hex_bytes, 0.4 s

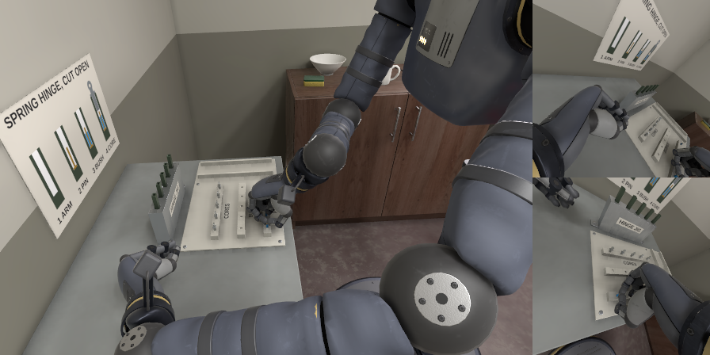R -13 487 511, -2 100 -1, -86 -1 51, 0, tips 17 39 104, 20 51 105, 7 43 69, -10 41 61, -22 40 55. L -183 430 396, 31 34 89, 94 0 -33, 0, tips 14 -39 123, 22 -48 125, 4 -49 125, -12 -51 122, -28 -53 110. Base. Camera 499, -2 58 81, 100 3 0

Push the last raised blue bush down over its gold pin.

7FE7FF83B800800800FFF800800800800800800800800800800800800800800800800800800800800800FFF800800800800800800800800800800800800800800800800800800
